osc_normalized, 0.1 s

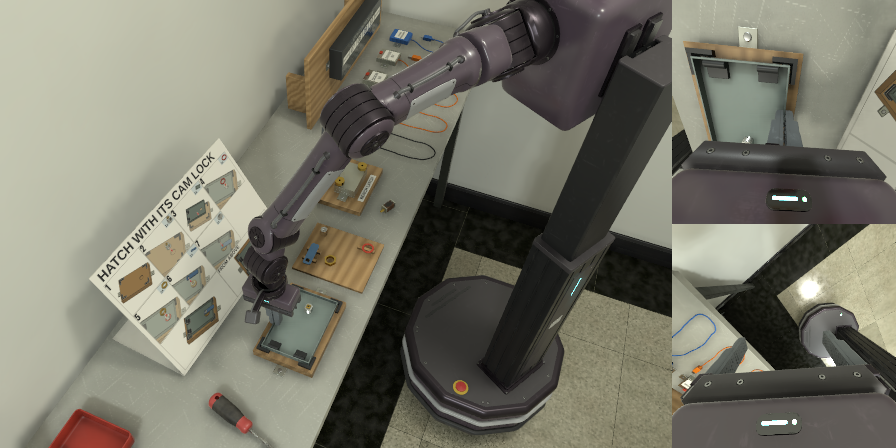R 375 -398 1038, 0 0 -100, -100 0 0, 110. L 138 681 894, -1 -1 -100, 86 51 -2, 2. Base. Camera -464 971 2025, 51 -38 -78, -60 -80 1

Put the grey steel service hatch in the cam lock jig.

[0.000, -0.002, -0.001, 0.000, 0.000, 0.000, -1.00, 0.004, 0.003, -0.006, 0.002, -0.009, 0.002, 0.32, 0.000, 0.000, 0.000]
